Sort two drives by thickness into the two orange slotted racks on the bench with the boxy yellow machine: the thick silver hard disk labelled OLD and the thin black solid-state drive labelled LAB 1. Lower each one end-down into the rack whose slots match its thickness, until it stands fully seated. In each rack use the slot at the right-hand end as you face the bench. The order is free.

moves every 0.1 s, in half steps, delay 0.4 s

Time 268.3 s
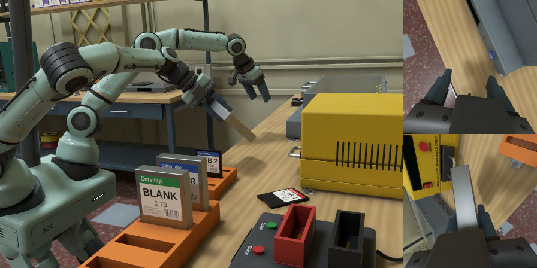C515 R512557508570572499429569489030e422513453 L551562592541588525552500415069e453507567

R455436370492472514500
R453438371493474512500
R452438368491474511500
R450440368490474509500
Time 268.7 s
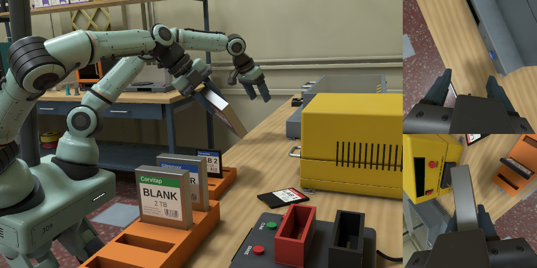C515 R506547489561579508425561475030e412509438 L551562592541588525552500415069e453507567

R448444367490474509500
R446448366488474508500
R444452365486476507500
R442456365485476505500
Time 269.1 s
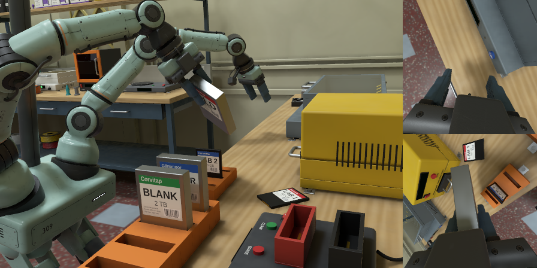C515 R499537468553584513425553462030e403508429 L551562592541588525552500415069e453507567

R441462362483476504500
R438468359481476503500
R438476359480476503500
R436488358478476500500
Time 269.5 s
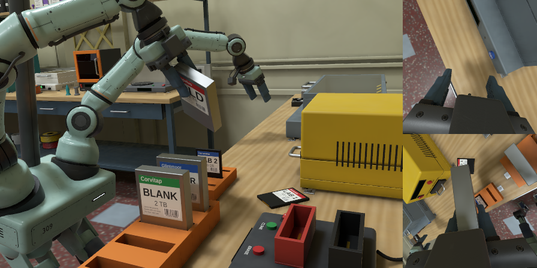C515 R490529448547587514429547448030e396507423 L551562592541588525552500415069e453507567

R436500358475476498500
R435516357472478495500
R435530362468480494500
R439548368466482493500
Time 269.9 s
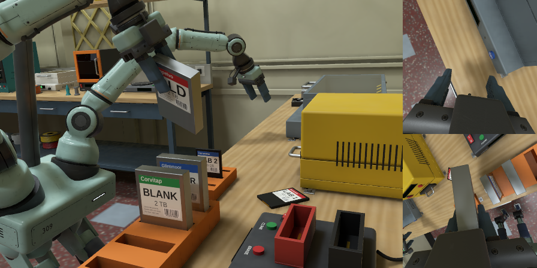C515 R481523426543590512436540434030e390507420 L551562592541588525552500415069e453507567

R442566375463482491500
R449582387461484491500
R453598397461488491500
R459610410461490489500
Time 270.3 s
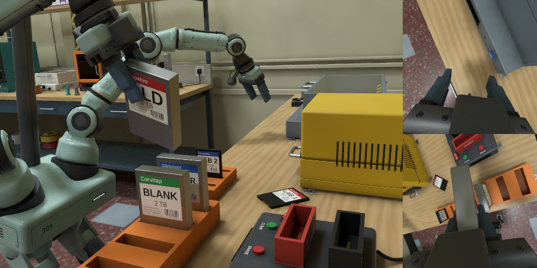C515 R471525404543590504445530422030e380507415 L551562592541588525552500415069e453507567

R466616424463494490500
R475610445470494490500
R485592468
R493566486491498496500e483510493
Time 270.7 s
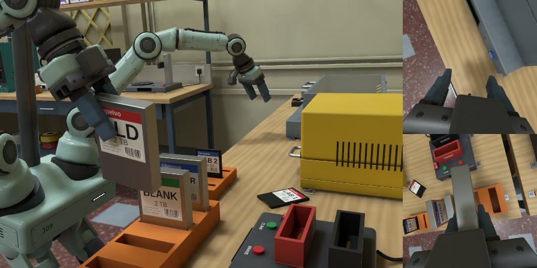C515 R462537386548587490454515413030e366509410 L551562592541588525552500415069e453507567

hold
hold
hold
hold
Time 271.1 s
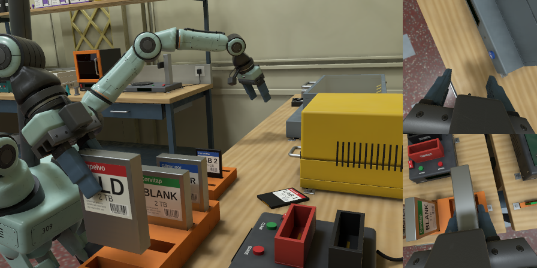C515 R458555375552582476457501410030e355513407 L551561592541588525552500415069e453507567

R498498499
R498500499
R496504500
R496508500
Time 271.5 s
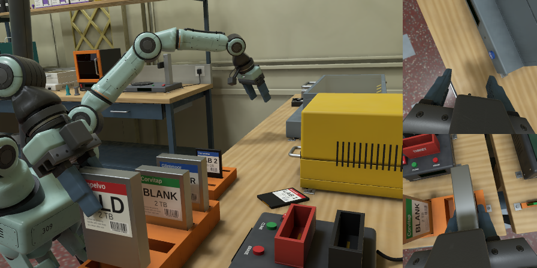C515 R457560375552582476457500410030e354513407 L551561592541588525552500415069e453507567

R496510500
R497512501
R500512500
R500512500
R500512500
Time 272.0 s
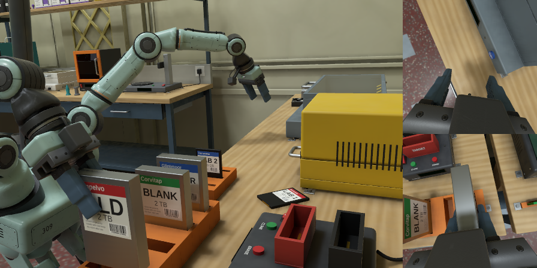C515 R457561374552582475457500410030e353513406 L551562592541588525552500415069e453507567

R499512502
R499512502
R499510502
R500510500
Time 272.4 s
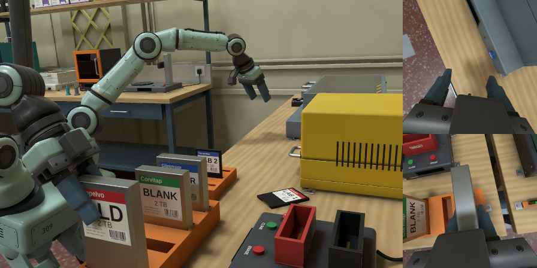C515 R457563374552582475457500410030e353514406 L551562592541588525552500415069e453507567

R500510500
R500512500
R499512502
R499512502
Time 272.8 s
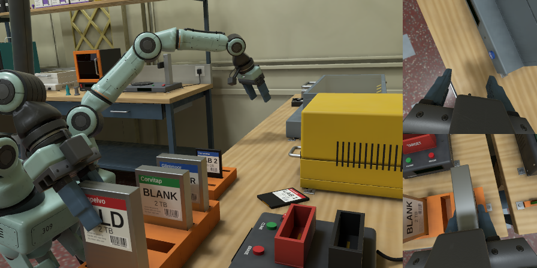C515 R457566374552582475457500410030e353514406 L551562592541588525552500415069e453507567

R499512502
R500512500
R500512500
R500512500
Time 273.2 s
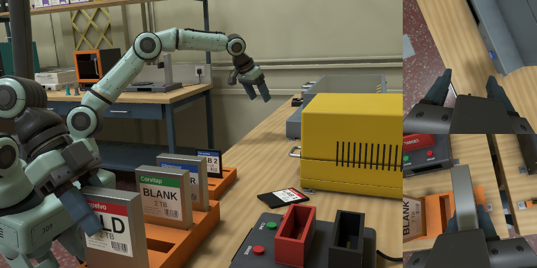C515 R457568374552582476457500410030e353515405 L551562592541588525552500415069e453507567

R499512502
R499512502
R499510502
R500510500
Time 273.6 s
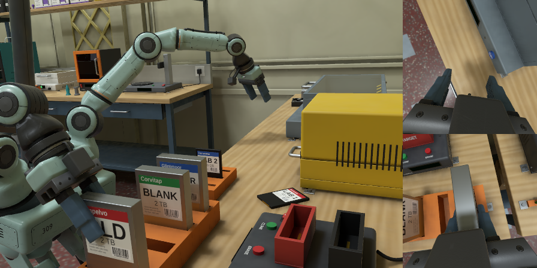C515 R457570374552582475457500410030e353516405 L551562592541588525552500415069e453507567

hold
R498498499
hold
hold
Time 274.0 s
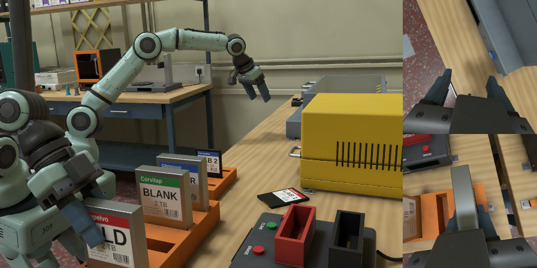C515 R457573375552582475457500410030e353516404 L551561592541588525552500415069e453507567

hold
hold
hold
R500500500500500500528 L499502476501508503511
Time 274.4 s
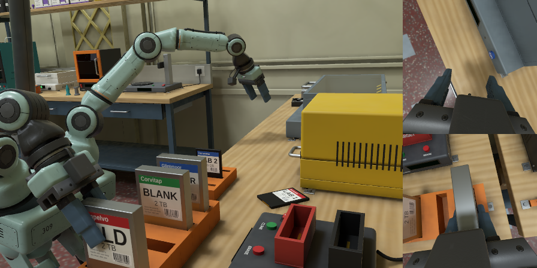C515 R457573375553581476457500410030e353516404 L551562592541588525552500415069e453507567

L497504447500516504500
L496506408501526507500
L496508382501534507500
L494510364501540507500
R497498501 L492512354500544506500
R489482506 L491514350498546506500
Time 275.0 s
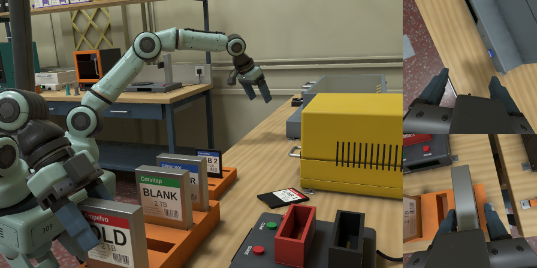C515 R457572375553582475457500410059e353516404 L551562589540588524550501413080e453507566

R477464510 L489514349498548506500
R464442516 L489514349497548503500
R452428522 L487514350496548500500
R442424531499502502500 L485514350494548500500
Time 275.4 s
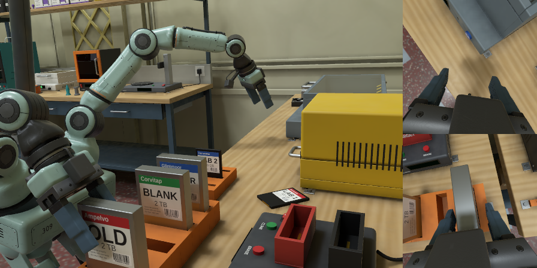C515 R457573375553581475457500410058e353516404 L550563570541590516532503405080e451504563

R436430541 L485514350493548497500
R429452560499502502500e426500522 L483514349493548497500
R423476573e419532502 L485514350493546495500
R430494571500500500500e427550488 L483512349492546493500
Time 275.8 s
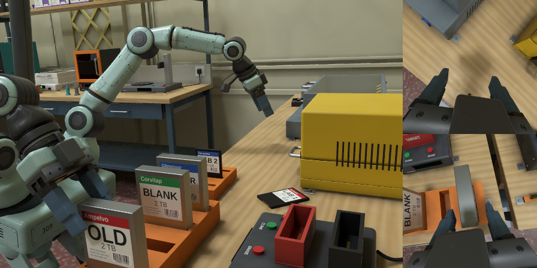C515 R452565377553581475457500410058e348513407 L548566546542591504506502400080e451503559

R445504557e441552485 L483512349492546493500
R464506535500498500500e463534491 L483512349491546490500
L482512351491546490500
L482512351492544488500
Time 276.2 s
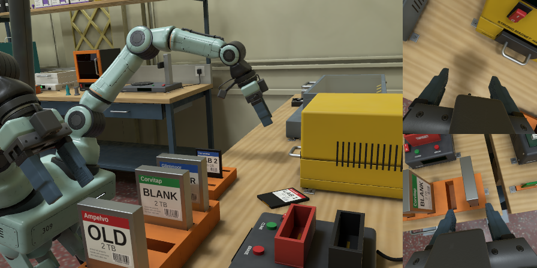C515 R442556385552582475457499410058e338513411 L545568523542590490481498402080e452504555

L482512351492544488500
L483512349493542486500
L482512351493542486500
L484512353494542487500
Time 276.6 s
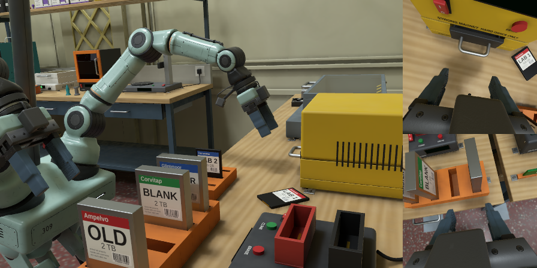C515 R435557392552582475457499410058e330519409 L543570499542587476457496410080e454506551

L484512358494540487500
L486510380496534488500
L487506404496526490500
L493504443
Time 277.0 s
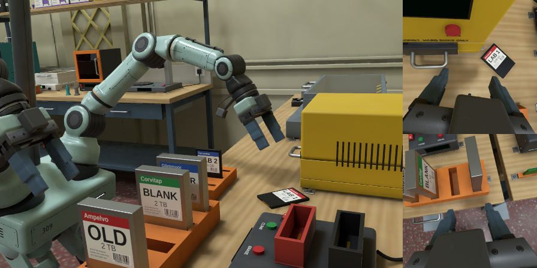C515 R434557392552582475457499410058e330519409 L540572475541583463437496423080e458510544

R499500502 L495502470
hold
hold
hold
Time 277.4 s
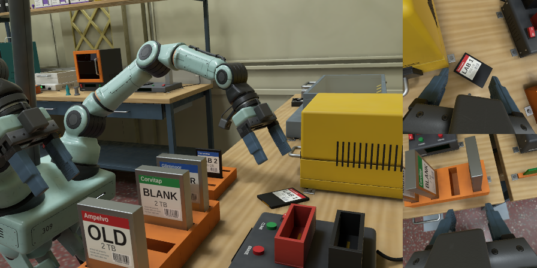C515 R434557392552582475457500410058e330519409 L537573455538580453423499437080e462516535

L507520492500502500500
L516544483
L524572473500504500500
L528586468
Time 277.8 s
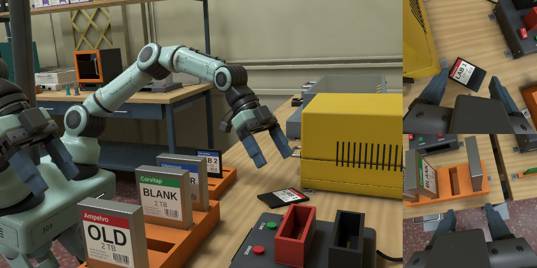C515 R434557392552582475457499410058e330519409 L537574451537579451421500439080e463517533

L522582472
L517570479500502500500
L509552489
L503540499
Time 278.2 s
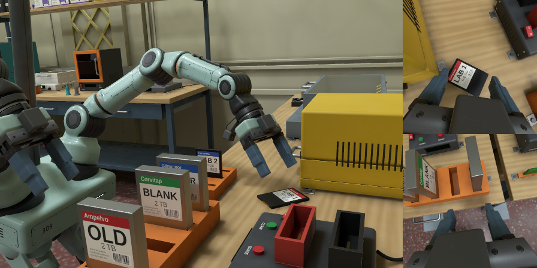C515 R434557393552582475457499410058e330519409 L539580449537579451420500440080e465521531

L493524523500496500500e501490524
L482512549501490498500
L474510576500482500500
L472510592502474501500
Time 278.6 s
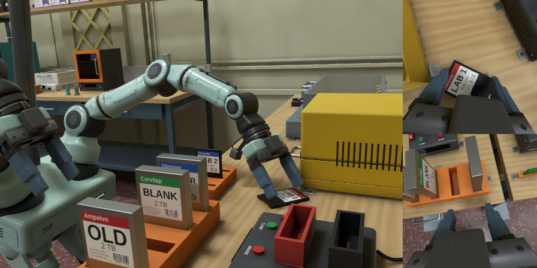C515 R434557392552582475457500410058e330519409 L542591445536579450419500441080e468530526

L475510600502466501500
L477512601503458503500
L482512598501452503500
L488512594503448503500
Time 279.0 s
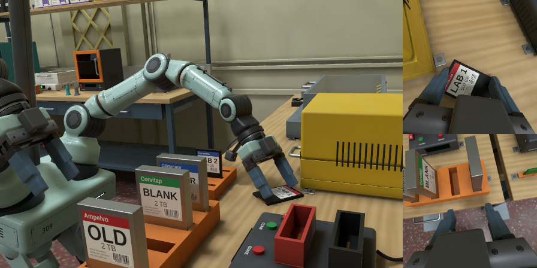C515 R434557392552582475457500410058e330519409 L539592452540578451423500437079e467525531

L492512589503446503500
L496512585503446503500
L498512579501446503500
L500510575501446503500
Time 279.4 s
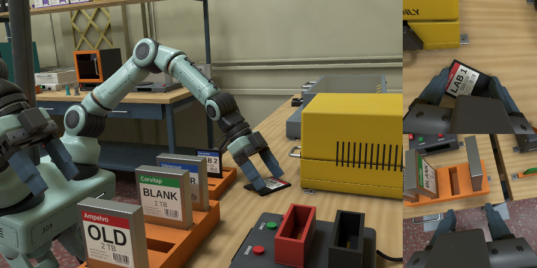C515 R434557392552582475457500410058e330519409 L536592466549578461438500422079e460513535

L501510572501444503500
L503510568501444503500
L504510564501444503500
L506510561501444503500
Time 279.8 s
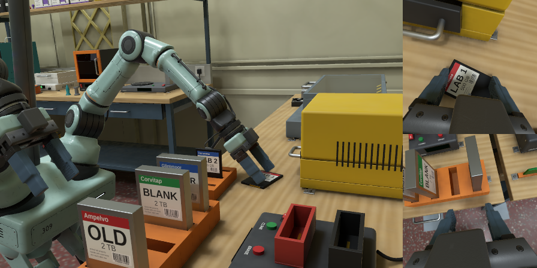C515 R434557392552582475457500410058e330519409 L536592478558578475461500408079e451506529

L507510559501444503500
L507510557501444503500
L507510557501444503500e503518471
L505510556501444503500e508522475
